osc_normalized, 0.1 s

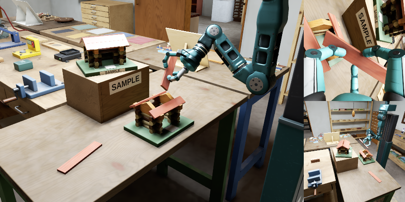R 406 133 233, 72 31 -62, 60 -73 33, 44, tips 0 -31 139, 26 15 137, -26 15 137. Base. Camera -319 993 648, 62 -65 -44, -72 -69 1

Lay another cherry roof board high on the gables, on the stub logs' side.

[-0.027, 0.094, -0.021, 0.146, 0.196, -0.136, 0.61, 0.000, 0.000, 0.000, 0.000, 0.000, 0.000, 0.000, 0.000, 0.000, 0.000, 0.000, 0.000]
